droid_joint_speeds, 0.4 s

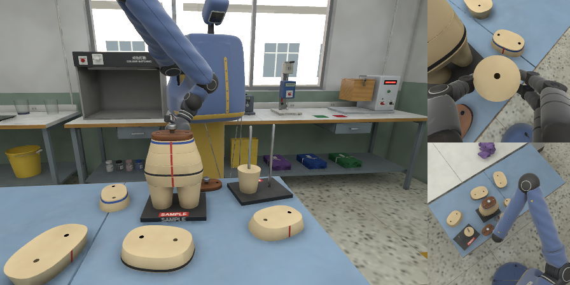R joints 120 26 -146 138 -81 -20 -11, 566 -390 113, 27 -56 -78, -90 -43 0, 68, tips 0 -50 176, 15 42 178, -15 39 178. Torso joints 680. Base. Camera 1450 -513 445, -90 34 -29, 35 94 0

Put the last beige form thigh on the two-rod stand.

[0.41, -0.31, 0.13, 0.10, 0.16, 0.52, 0.08, 0.65, 0.000, 0.000, 0.000, 0.000, 0.000, 0.000, 0.000, 0.000, 0.000, 0.000, 0.000, 0.000, 0.000]
